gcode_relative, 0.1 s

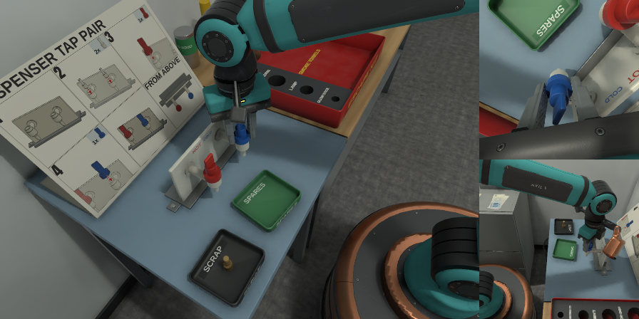R 555 70 106, 0 0 -100, 69 73 0, 32. Camera 307 434 577, 36 -51 -78, -87 -49 -8

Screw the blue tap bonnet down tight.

G91 G1 X0.0 Y0.0 Z0.0 A0.1 B0.1 C-11.1 S0.3
